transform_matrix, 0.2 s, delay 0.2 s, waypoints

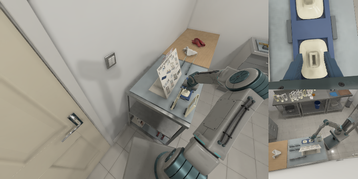R 697 -152 70, 37 -15 -91, -34 -94 2, 42. Base. Camera 0 169 747, 64 16 -75, 25 -97 0
matrix: 0.862 -0.344 0.373 0.697 -0.308 -0.939 -0.154 -0.152 0.403 0.018 -0.915 0.070; gripper: 0.042
base: 0.000 0.000 0.000

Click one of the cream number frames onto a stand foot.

matrix: 0.888 -0.218 0.406 0.687 -0.190 -0.976 -0.107 -0.113 0.420 0.018 -0.907 0.140
